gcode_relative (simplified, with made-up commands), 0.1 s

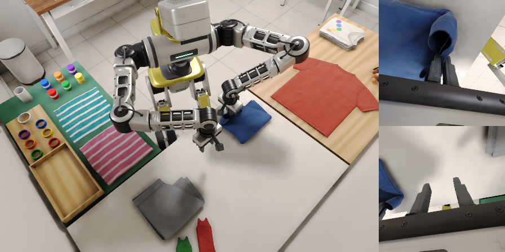R 440 -20 132, 0 0 -100, 39 -92 0, 44. L 268 170 42, -6 14 -99, -92 -40 0, 6. Base. Camera 862 -205 1061, -49 14 -86, 32 95 -3

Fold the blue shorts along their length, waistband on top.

T2 G91 G1 X0.1 Y0.0 Z-0.4 A0.2 B0.0 C0.1 S4.1
